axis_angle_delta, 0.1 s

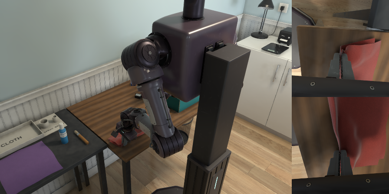R 305 -106 785, 11 1 -99, 99 3 11, 2. L 296 147 785, 24 0 -97, 97 3 24, 3. Base. Camera -505 721 1720, 62 -56 -55, -67 -74 0

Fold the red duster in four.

right position: -1.0 0.0 -0.3; rotation: -0.14 0.99 0.00 3.6; gripper: 0.0
left position: -0.9 0.0 -0.3; rotation: 0.00 1.00 0.00 5.1; gripper: 0.6
base: 0.0 0.0 0.0
